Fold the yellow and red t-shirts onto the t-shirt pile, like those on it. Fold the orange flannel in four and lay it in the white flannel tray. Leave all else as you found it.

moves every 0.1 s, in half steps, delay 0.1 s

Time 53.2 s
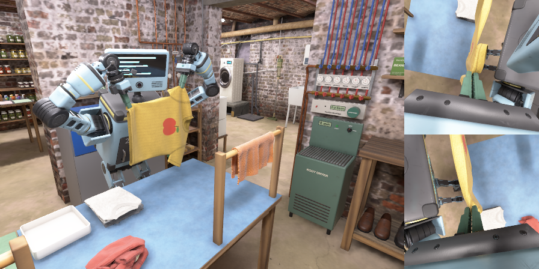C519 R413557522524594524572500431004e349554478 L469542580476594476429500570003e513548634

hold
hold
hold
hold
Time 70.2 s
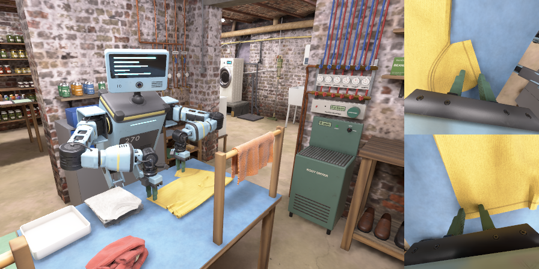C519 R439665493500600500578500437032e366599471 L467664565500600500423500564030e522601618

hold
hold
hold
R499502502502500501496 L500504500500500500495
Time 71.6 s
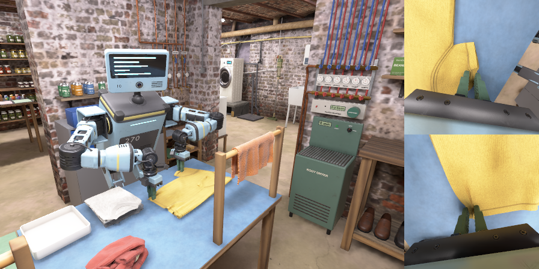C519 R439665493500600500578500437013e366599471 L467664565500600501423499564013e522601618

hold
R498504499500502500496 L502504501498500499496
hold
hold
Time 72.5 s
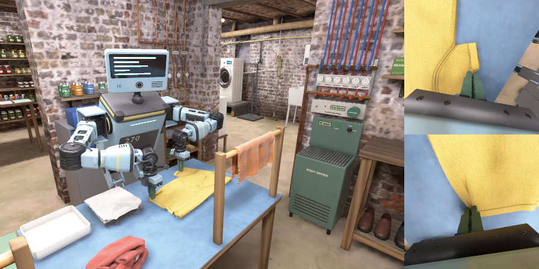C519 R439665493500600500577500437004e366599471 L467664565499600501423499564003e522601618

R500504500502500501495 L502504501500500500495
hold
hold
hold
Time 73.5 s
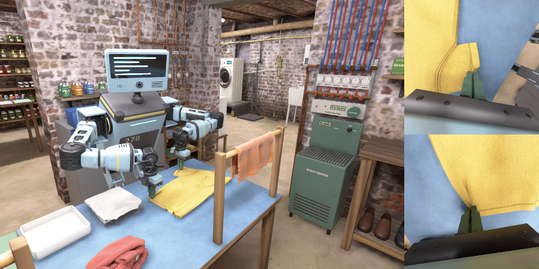C519 R440664493499600502577502437003e366599471 L468661565498600502423498564002e523600619

R507478495505500507500 L518442486505500507500
R508480496505500507500 L521444483505500507500
R511482493506500505500 L527450478506500505500
R512486492506500505500 L533456475506500505500
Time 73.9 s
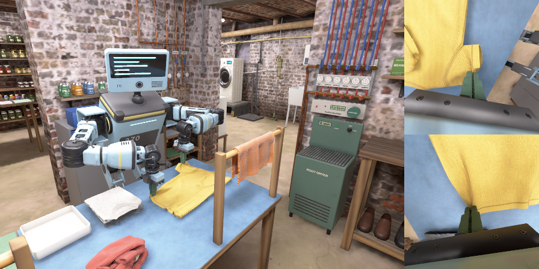C519 R441659492494600506577508437003e369596471 L472648561494600506423492563002e523594619

R512488492506500505500 L535464472506500505500
R513490490503500505500 L540468468505500504500e497480490
R514492488503500505500 L545474466503500505500e497484490
R514492488506500505500 L546480468503500505500e496492486
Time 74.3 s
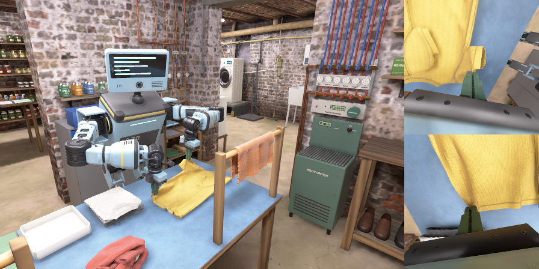C519 R444657489490599510577514438003e374596472 L482640554490599510424485563002e522589617

R516494487505500504500 L547484466505500504500e494492482
R516496487503500505500 L547488463505500504500
R514500488505500507500 L547498463505500504500
R517502488505500507500 L549504464506500505500
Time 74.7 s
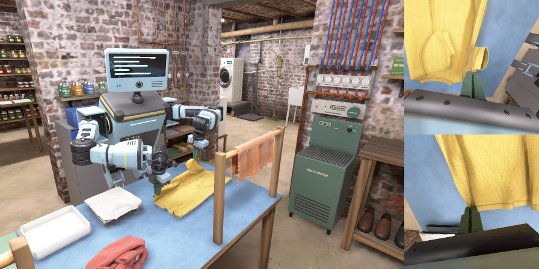C519 R447655487486598514576519438003e377595473 L491637547486598514424481562002e521587614

R517502488505500504500 L547508463505500504500
R514504488505500504500 L546512465503500505500
R514504488503500505500 L546518465503500505500
R517506488505500507500 L545524466505500504500
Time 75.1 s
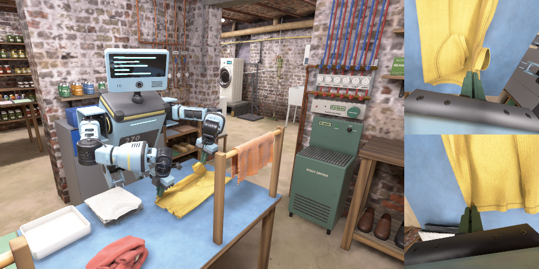C519 R451656484482597518575525439003e384596476 L503639538481597518425474561002e518590605

R514508488505500507500 L542530469505500504500
R513510490503500505500 L538536471505500504500
R510512490503500505500 L533544475506500505500
R509516492506500505500 L529550480506500505500
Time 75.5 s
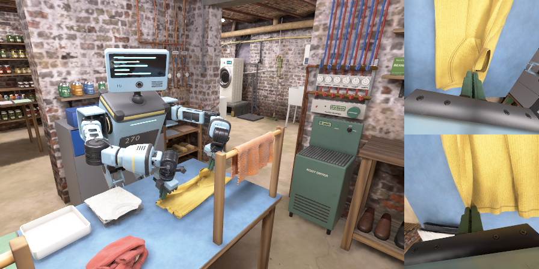C519 R454658481478595521574531440003e390598479 L511647531477595522427468560002e513594595

R507516495506500505500 L522554485506500505500
R505516497505500507500 L517554488506500505500
R504514498505500507500 L509546492
R503510500 L505532497502500501500
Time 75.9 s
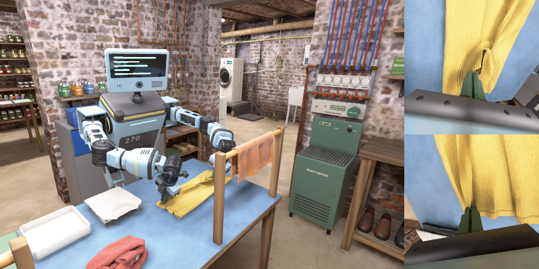C519 R455662480474593526572537442003e395600482 L515658528474593526428463559002e507600587

R502504501502500501500 L503518500502500501500
hold
hold
hold
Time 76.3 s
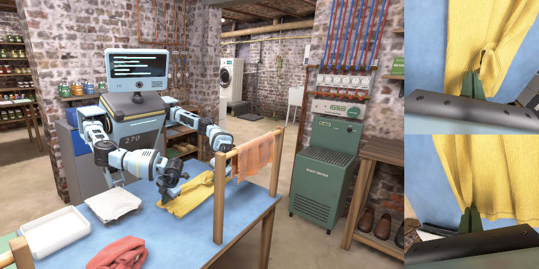C519 R455662481473593526572537442003e396601482 L515661528473593527428462559002e505602586

R498500499500500500510 L501498498500500500510
R501500498500500500512 L502498497500500500515
R502498497 L502498497
R502496497500500500510 L504496495500500500513
R501494498 L505496497
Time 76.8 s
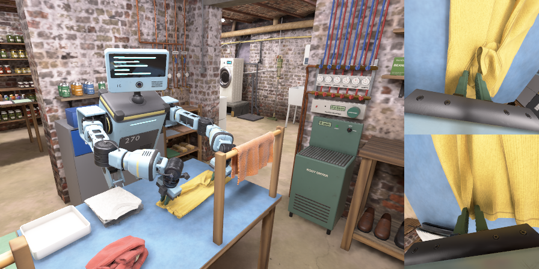C519 R456662480473593526572538442015e396601482 L515660528473593527428463559017e505601585

R503494500500500500505 L504496495500500500505
L502498497
R501498498 L501498498
hold
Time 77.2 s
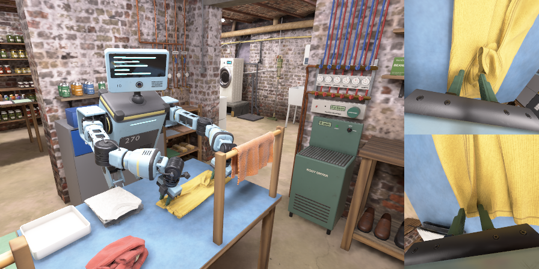C519 R456661480473593526572538442030e396600483 L516660527473593526428463559034e503601584

hold
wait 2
R507484495 L507484495
R514464488 L515464491
R513440487e515464507 L513440487
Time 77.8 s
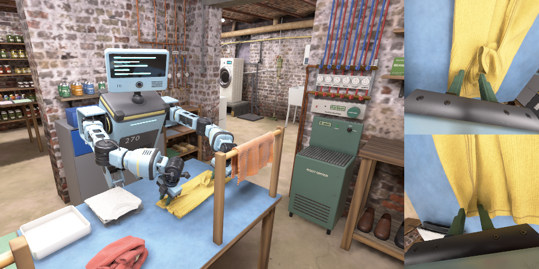C519 R457660479473593526572538442030e397600483 L517658526473593527428462558034e502600583

R507428491500502500500e509456502 L509428489500502500500
R505442497497510498500 L503442492496510502500
R506468502494520495500 L499468494493518502500
R505484507492526494500 L497484495492524504500
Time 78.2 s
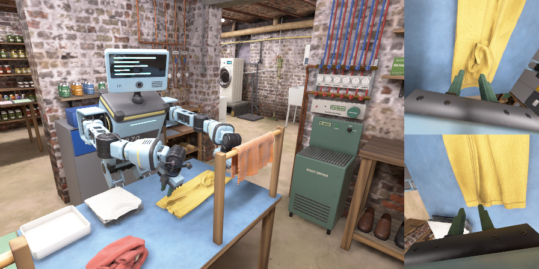C519 R459646478476593526570536438030e397591482 L519644524474593526431463563034e499593579

R503490510492528494500 L494490495490526503500
R502490514493528492500 L491490495490526503500e516488515
R504490518492528491500 L489490494489526504500e513486510
R504490521491528493500 L486490492489526504500
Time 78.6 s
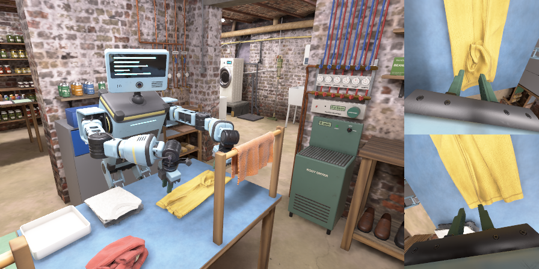C519 R460643480487596525556528422030e390590478 L518642523477594524446467578034e502590581

R504490524492528494500 L485492490491526505500
R505490527492528494500 L482490488490526503500
R503490528493528492500 L479490488490526503500
R502490532493530492500 L479490488489528504500
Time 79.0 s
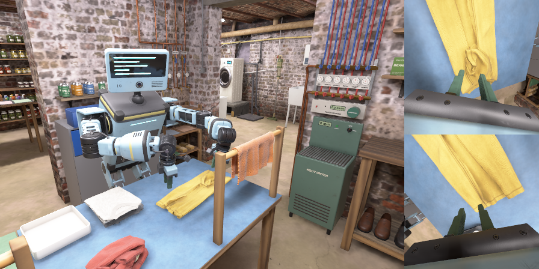C519 R461641485495598520542521411030e386589477 L514640521478595522462471588034e503590582

R503490535492530494500 L477490487489528504500
R503490535492528494500e488482496 L476490486492526504500
R503492538492528494500 L473492486492524504500
R502492540492528494500 L471492485489526504500
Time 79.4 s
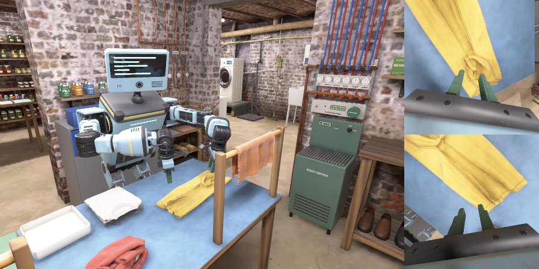C519 R462639492505599514522513403030e382587475 L509638518480596519482477596034e503589583

R502490542492528491500 L471490485489526504500
R502490542492528491500 L471492485490526503500
R501490544492528494500 L467492484490526503500
R501490547492528494500 L467490484489526504500e498492496
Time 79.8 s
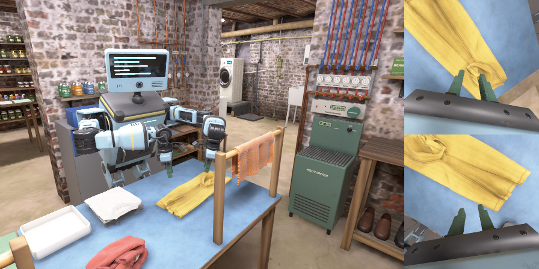C519 R462637501513599506501506400030e381584475 L503636515481597516502485599034e503589582

R501490547492528494503 L467490484491526505500e494492495
R501490547492530494500 L465492483491526505500e492496494
R501490547493528492500 L465494483490526503500
R500494538495522493500 L474494487493520502500
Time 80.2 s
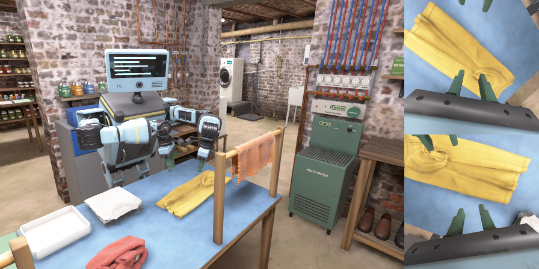C519 R462634513519598495476500403033e386579477 L494634511480597512525493597034e501587581

R500494526495516496500e517484511 L481494492495514503500
R500498513e508486506 L488498496496508502500
R502498504500502500500
R500500500
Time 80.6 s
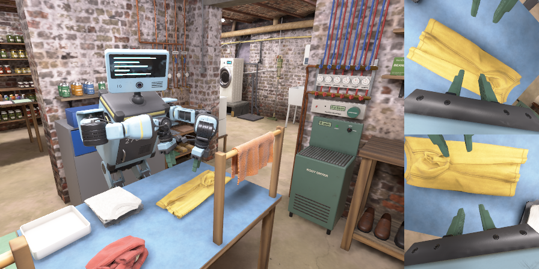C519 R463633518521597490467498406033e388577479 L491633509480598510534497594034e501587580

R498502499500500500500
B501500499
R500500500 B506501490
B515503474
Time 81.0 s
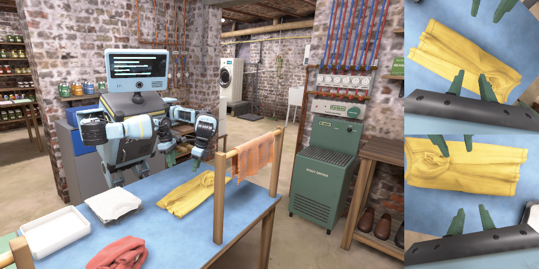C519 R462633518521597490467498406033e388577479 L491633509480598510534497594034e501587580

B526504458
B535505445
B539506438
B539506438
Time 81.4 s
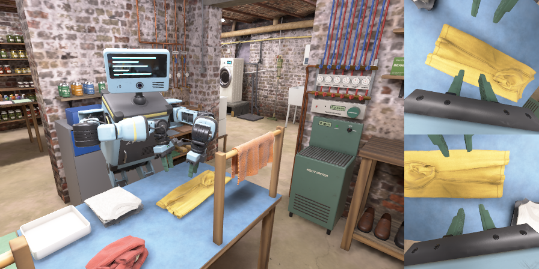C519 R459633503519597488456498410033e381577473 L486633491482598512545498589034e505587560

B536505443
B528504453
B519502468
B508501486
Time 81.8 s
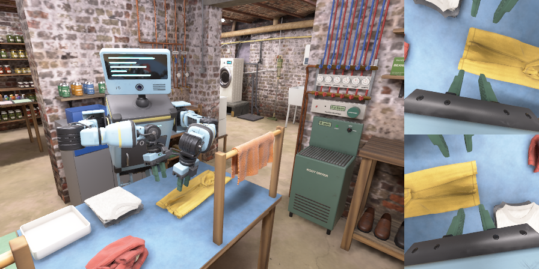C519 R453633481517597485441498419033e370577465 L477633465484597516560497580034e507587530

hold
hold
hold
hold
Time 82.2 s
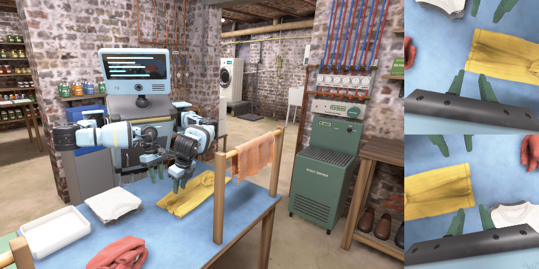C519 R451633479517597485439498421033e368577465 L475633462484598516562497579034e507587526

hold
hold
hold
R500512503502500501500 L500512503498500499500
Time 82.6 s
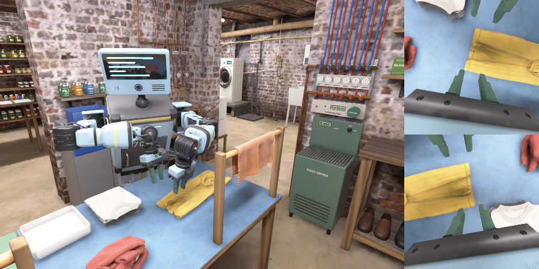C519 R451633479517597485439498421033e368577465 L475633462484598516562497579034e507587526

R502526504502500501503 L500526503
R505540507503502502500 L502540504497500498500
R507550511505502504504 L503548505495502496503
R506554512505502507500 L505554507495502496500
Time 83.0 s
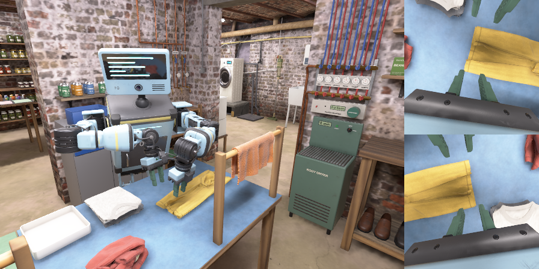C519 R451638480515598486439498421033e370580464 L475638462486598514562498579034e509590527

R506554512505502507507 L503554505494500495505
R505554509506502505500 L503556505495500493500
R504554508506502505500e516524502 L503556505495502493500e509518507
R501554506506502505500 L502554504494502495500
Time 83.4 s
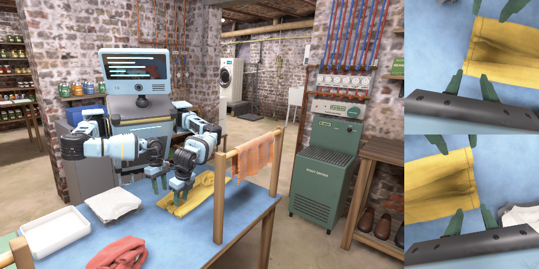C519 R453652483510599491437499422040e375588465 L476652464490599510563498578041e512597529

R501552506505500504500 L502552501495502496500
R500544503 L500544500
R502530501500500500503 L500530500498500499500
R500516500 L500516500
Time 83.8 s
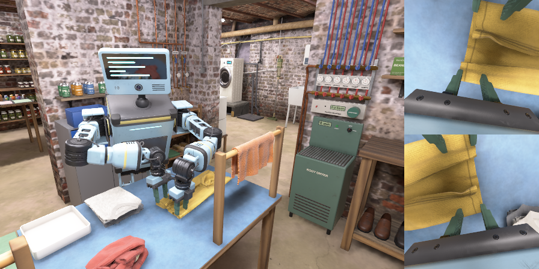C519 R453662483508599493437499422040e376593465 L476661464492599508563499577041e512601530

hold
R498500499500500500497
hold
hold
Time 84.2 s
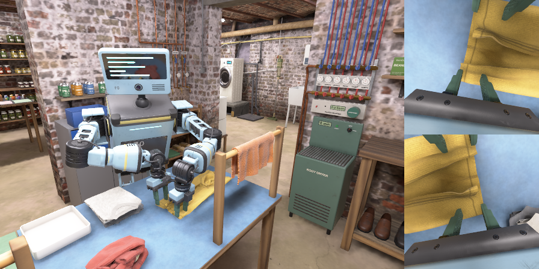C519 R453664483508599493437499422041e376594465 L476663464493599507563499577040e512602530

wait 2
R500502500
R501506498 L500504500
R501506498500500500503
R500502500
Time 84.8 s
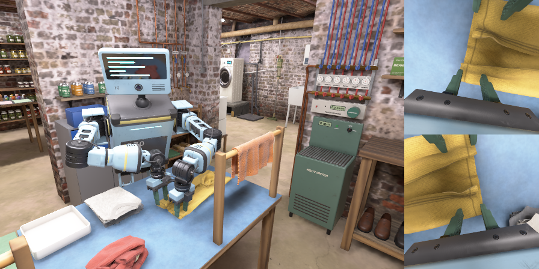C519 R453664483508599493437499422040e376594465 L476663464493599507563499577040e512602530

L501502498
R500504500500500500497
hold
hold
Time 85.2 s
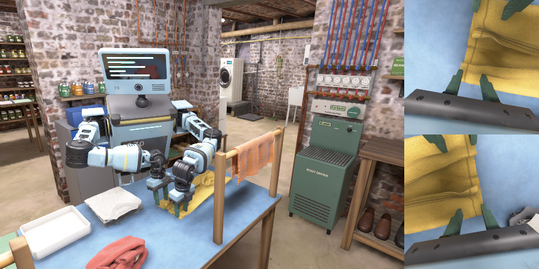C519 R453664483508599493437499422040e376594465 L476663464493599507563499577040e512602530

hold
hold
hold
R500504500500500500496 L500502500500500500496
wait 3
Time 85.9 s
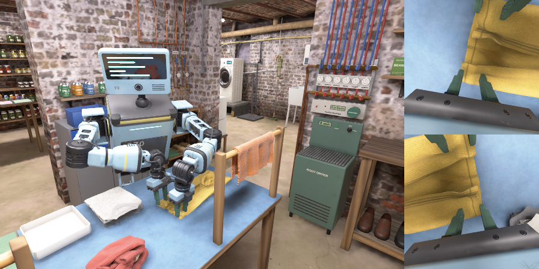C519 R453664483508599493437499422036e376594465 L476663464493599507563499577037e512602530

R500504500502500501495 L500502500500500500495
hold
hold
hold
R500504500500500500495 L501502498502500501495
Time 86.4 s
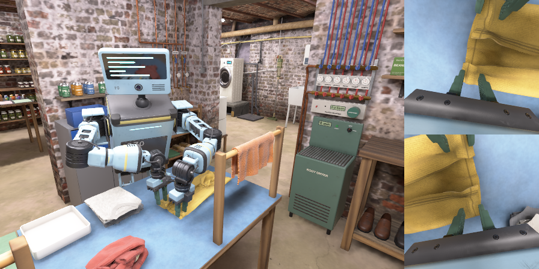C519 R453664483508599493437499422032e376594465 L476663464493600507563499577032e512602530

hold
L500502500
hold
R500504500500500500494 L500502500500500500495
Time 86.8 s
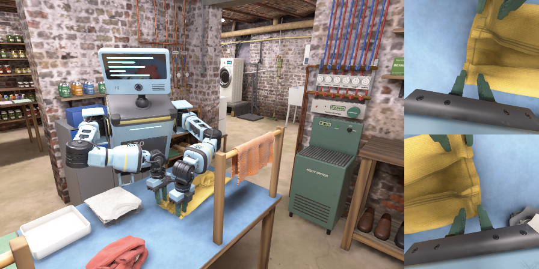C519 R453664483508599493437499422027e376594465 L476663464492599507563499577027e512602530

hold
hold
hold
R498504499500500500496 L500502500500500500495
hold
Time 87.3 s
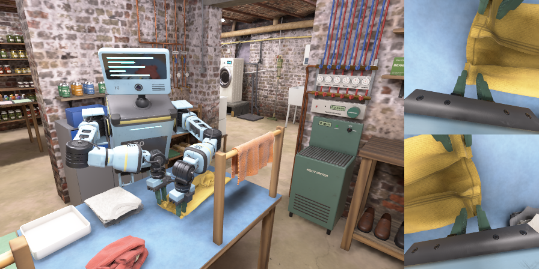C519 R453664483508599493437499422019e376594465 L476663464492599507563499577018e512602530

hold
hold
R500504500499500502494 L500502500500500500495
hold
hold
